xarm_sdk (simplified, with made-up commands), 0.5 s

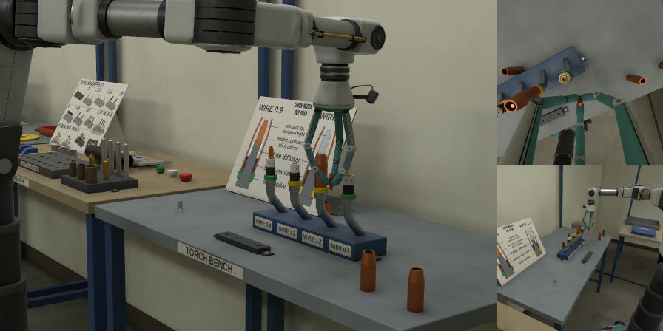R 486 -530 173, 0 0 -100, -91 -41 0, 5, tips 0 -9 199, 7 4 199, -9 5 199. Base. Camera -818 -1569 482, 70 69 -17, 70 -71 1
arm.set_servo_cartesian([485.9, -529.7, 173.1, -179.9, 0.2, -66.0])
arm.set_gripper_position(27)
arm.move_thumb(0.0, -8.5, 198.6)
arm.move_index(7.3, 4.4, 199.3)
arm.move_middle(-8.8, 5.4, 198.7)
base.move(0.0, 0.0, 0.0)

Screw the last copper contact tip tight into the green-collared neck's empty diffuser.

arm.set_servo_cartesian([497.6, -529.8, 200.7, -180.0, 0.0, -2.1])
arm.set_gripper_position(48)
arm.move_thumb(0.0, 5.7, 193.4)
arm.move_index(-12.2, -7.6, 189.8)
arm.move_middle(11.3, -5.2, 189.4)
base.move(0.1, 0.0, 0.0)
